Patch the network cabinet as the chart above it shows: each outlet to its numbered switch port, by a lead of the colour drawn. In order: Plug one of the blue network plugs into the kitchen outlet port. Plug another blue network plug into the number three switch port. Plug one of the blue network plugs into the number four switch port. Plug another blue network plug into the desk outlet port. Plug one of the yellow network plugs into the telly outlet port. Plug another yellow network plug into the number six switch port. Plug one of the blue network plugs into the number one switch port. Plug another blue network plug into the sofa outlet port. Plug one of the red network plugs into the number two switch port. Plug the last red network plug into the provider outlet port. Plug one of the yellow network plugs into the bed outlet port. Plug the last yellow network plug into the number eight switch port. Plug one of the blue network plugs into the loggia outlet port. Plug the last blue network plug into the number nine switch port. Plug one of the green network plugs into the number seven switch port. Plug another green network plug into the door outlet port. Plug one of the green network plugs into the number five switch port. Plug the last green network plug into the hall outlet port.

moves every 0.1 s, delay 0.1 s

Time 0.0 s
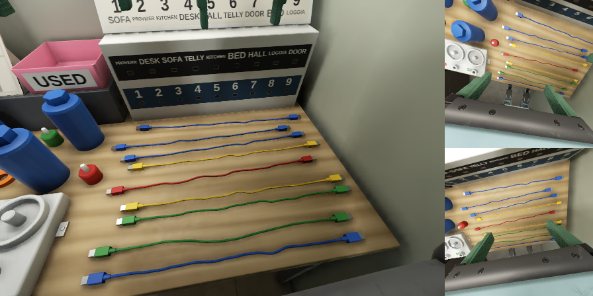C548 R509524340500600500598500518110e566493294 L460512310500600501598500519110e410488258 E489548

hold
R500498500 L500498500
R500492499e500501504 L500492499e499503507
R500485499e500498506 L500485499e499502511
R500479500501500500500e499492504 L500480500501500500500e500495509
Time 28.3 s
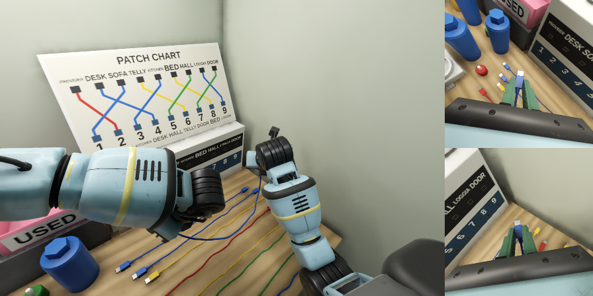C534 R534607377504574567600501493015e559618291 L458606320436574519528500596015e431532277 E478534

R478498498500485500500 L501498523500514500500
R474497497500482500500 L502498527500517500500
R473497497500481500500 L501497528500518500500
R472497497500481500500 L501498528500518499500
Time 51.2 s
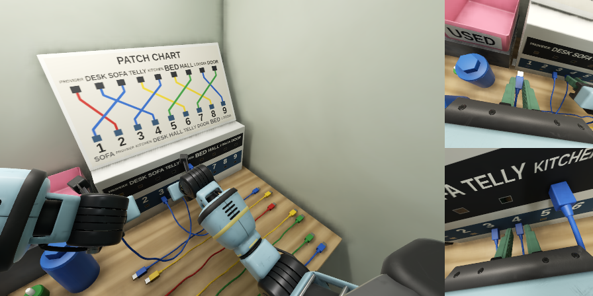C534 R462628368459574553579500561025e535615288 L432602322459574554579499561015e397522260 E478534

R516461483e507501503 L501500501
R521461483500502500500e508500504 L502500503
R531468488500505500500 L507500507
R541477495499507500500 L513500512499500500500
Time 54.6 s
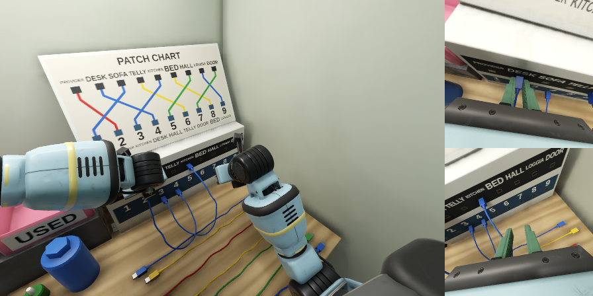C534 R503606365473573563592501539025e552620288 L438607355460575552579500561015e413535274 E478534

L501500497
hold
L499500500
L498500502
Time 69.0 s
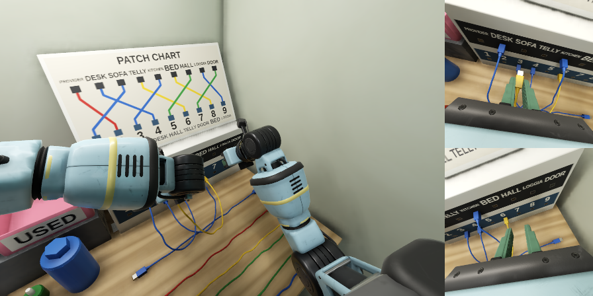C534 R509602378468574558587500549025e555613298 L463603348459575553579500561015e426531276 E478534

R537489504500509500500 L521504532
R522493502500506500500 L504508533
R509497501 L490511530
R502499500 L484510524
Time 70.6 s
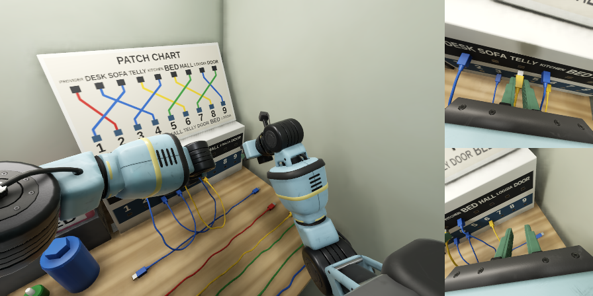C534 R523597380474574562592500538025e562612299 L465607367460574553579499561015e441544280 E478534

L495500507
L494501508
L494500508
L494500506
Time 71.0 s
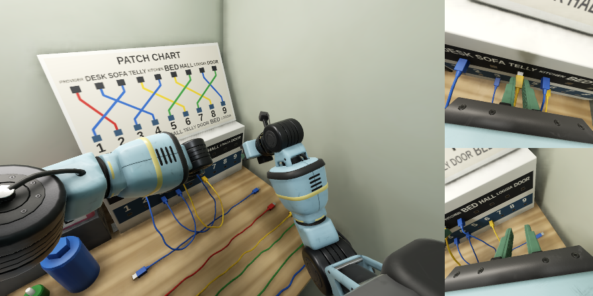C534 R523597380474574562592500538025e562612299 L462607370459574554579499561015e442545280 E478534

hold
hold
L494501506501500500500
L492501509
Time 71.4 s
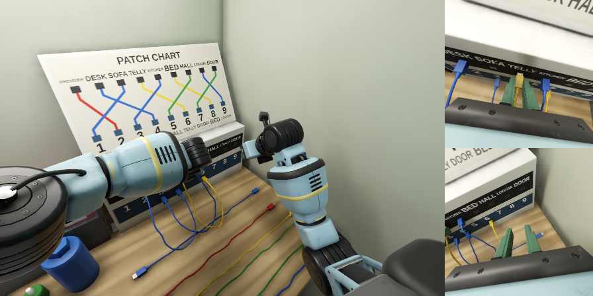C534 R523597380474574562592500538025e562612299 L462607371459574553579499561015e442546280 E478534

L492501510
L491501511
hold
L494501507
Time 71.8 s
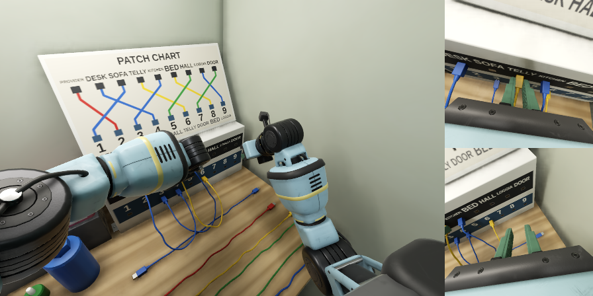C534 R523597380474574562592500538025e562612299 L461607372460575553579499562015e443547281 E478534

L498501502
L501500497
L502500496
hold
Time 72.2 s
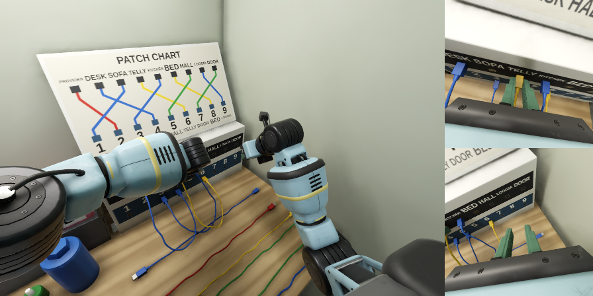C534 R523598380474574562592500538025e562612298 L462607371460574554579498561015e442546280 E478534

L500500500
L498500502
R500500500
L498500502
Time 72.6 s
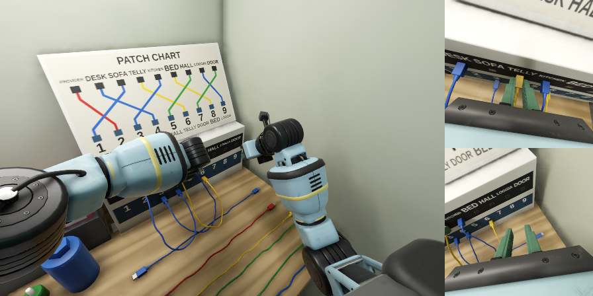C534 R523597380474574562592500538025e562612299 L461607372460574554579499561015e442546280 E478534

hold
hold
L498500502500500500510
hold
hold
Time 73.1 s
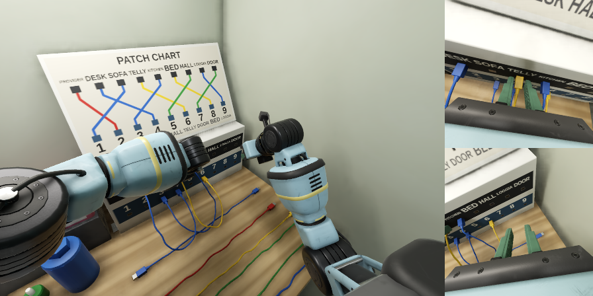C534 R523597380474574562592500538025e562612299 L461607372459574554579499561025e442546280 E478534

hold
L503495496
L508487490499500501500
R501501500500501500500 L510483480499498501500
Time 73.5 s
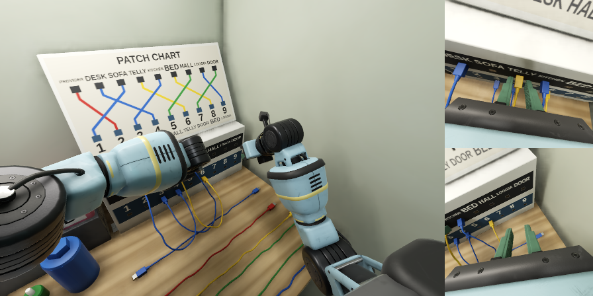C534 R523597380474574562592500538025e562612299 L462606371459574554579499561025e442546280 E478534

R503502499500504500500 L511485468499493500500
R504504498500506500500 L505491461500488500500
R505505498500507500500 L498498460500485500500
R507506499500508500500 L492503461499483500500
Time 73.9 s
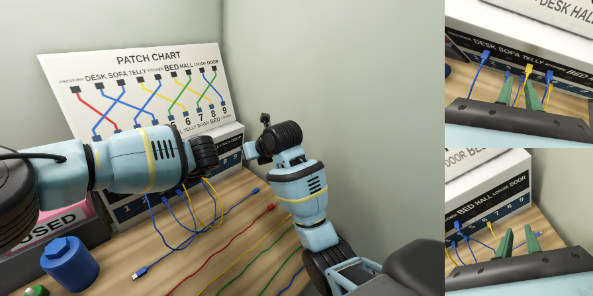C534 R524599379478574563595500532025e562613298 L465600357453574548571499570025e439537279 E478534

R507507499500510500500 L490504462499481500500
R507507498500510500500 L489504463500481501500
R508507498500511500500 L490504463500482501500
R509508498500512500500 L490504462499481500500e495496499
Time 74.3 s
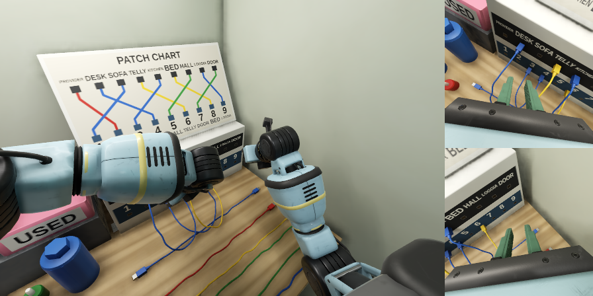C534 R527601379487574566598500519025e561615295 L461602341442574534550500586025e435535278 E478534

R509509498500512500500 L490504462499481500500
R509510499500513500500 L490505464500481500500
R508510500500514500500 L491506468500482500500
R507512502500514500500 L490509472499482501500
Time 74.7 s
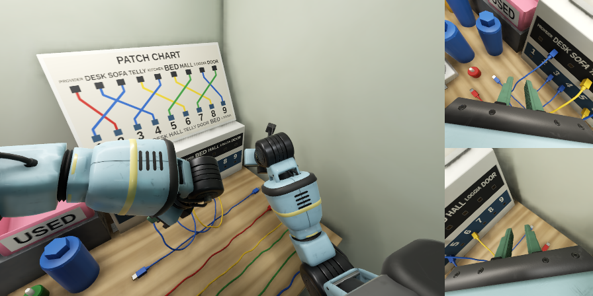C534 R531605378500574567600500499025e560617293 L457604325435574517525499597025e432533277 E478534

R505514504500515500500 L490511478499482501500
R504515506500516500500 L490513484500481500500
R504515507500516499500 L490514488500481500500
R503515508500516500500 L489516491499482500500e502507501
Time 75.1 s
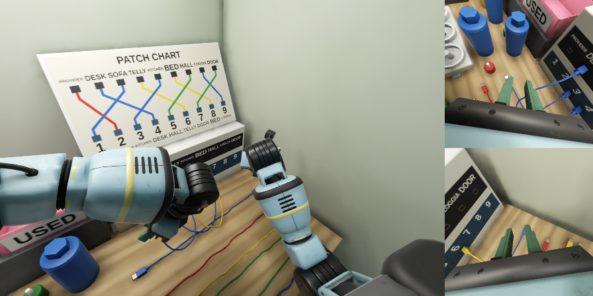C534 R534611380516574565597500476025e556618291 L452609316433574499498500600025e430537278 E478534

R502516510500516500500 L490517494500483500500e504505501
R501517510500517500500 L490517496500482500500e502511501
R501520510500517500500 L490519496500482500500
R501520510500517500500 L490520497500482500500
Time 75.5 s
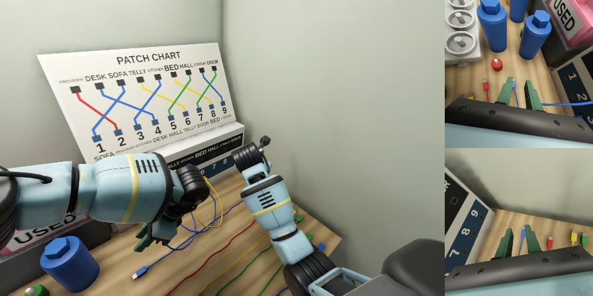C534 R534619384532574559588500453025e550616292 L447616314436574480471500596025e430542279 E478534

R501522509500517500500 L491522497500483500500
R501526507500516501500 L493526497500484500500
R501531505500515501500 L496531498500484500500
R500532503500513500500 L498533498500486500500
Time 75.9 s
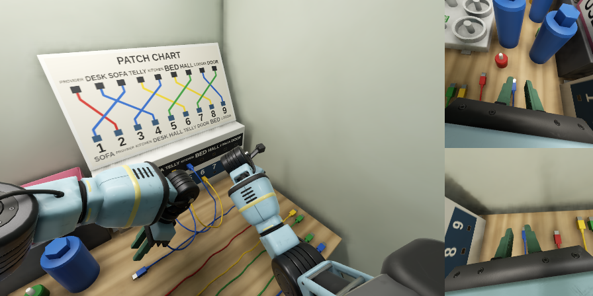C534 R535630388545574549574500432025e543613295 L444627313443574465447500585025e430551279 E478534

R500530501500510500500 L499531499500489501500
R500522500500506500500 L500522500500494500500
R500510499 L501510500501498500500
hold
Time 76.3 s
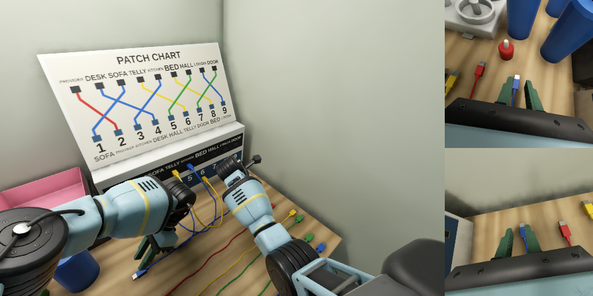C534 R535641388552574543564500423025e540611296 L444638312449574457436500577025e434562278 E478534

L500500499500500500500
hold
R501503501 L500503500
R502508500 L500509499
